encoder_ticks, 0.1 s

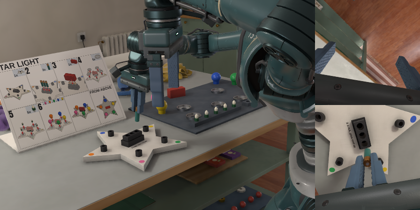R joints 76 32 -73 101 -108 102 0, 481 -129 129, 12 -6 -99, 89 -43 14, 13. L joints 10 114 23 127 -50 100 -137, 269 319 329, 0 0 -100, 0 100 0, 110. Torso joints 415. Base. Camera 71 1070 562, 26 -91 -32, -96 -26 -5
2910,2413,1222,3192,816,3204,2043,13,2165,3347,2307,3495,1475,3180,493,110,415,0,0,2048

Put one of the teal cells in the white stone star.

2898,2402,1211,3178,795,3183,2039,0,2165,3346,2307,3495,1475,3180,493,110,415,0,0,2048
